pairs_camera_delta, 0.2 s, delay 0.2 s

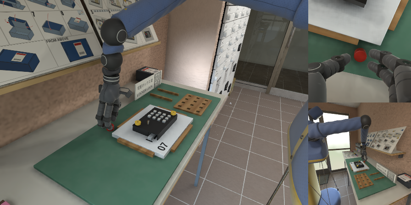R -183 77 845, -12 88 46, -27 41 -87, 38, tips 0 -31 177, 15 30 178, -15 29 179. Base. Camera 522, 6 -89 -46

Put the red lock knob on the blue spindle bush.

position x=-1 y=+15 z=+8 grip=-1 thumb thumb_x=+0 thumb_y=+0 thumb_z=+0 index index_x=+0 index_y=+0 index_z=+0 middle middle_x=+0 middle_y=+0 middle_z=+0
